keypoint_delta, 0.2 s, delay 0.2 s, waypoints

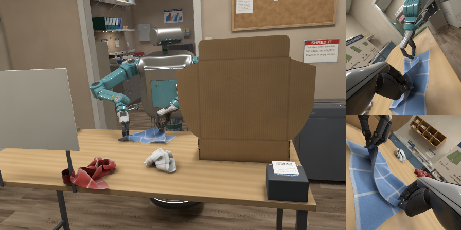R -290 523 1518, 2 99 -17, 12 -17 -98, 0, tips 15 47 121, 21 55 124, 3 54 123. L -87 483 1487, -17 98 -5, 94 17 29, 0, tips 15 -50 120, 22 -54 125, 5 -51 123. Base. Camera 536, -2 27 96, 100 7 0

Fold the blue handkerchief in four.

R502482487499500517497503516t505527485i498478489m501491496 L490487487516500505515503506t504477486i498523488m500507496 B500500500
